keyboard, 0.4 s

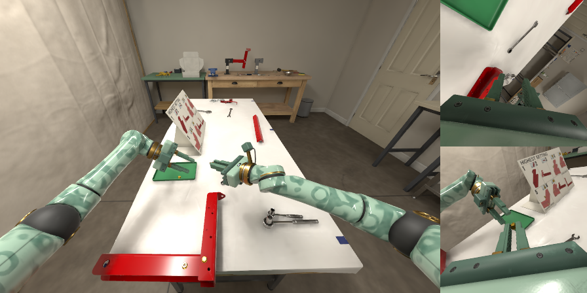R -17 362 402, -77 25 58, 61 2 79, 11. L -125 400 438, 85 53 0, 47 -77 43, 38. Base. Head 0 35. Camera 532, 0 57 82, 100 0 0

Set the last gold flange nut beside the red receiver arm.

R> d108 f11 w21 k13 e20 l9 x10 L> a24 f31 w18 i17 j22
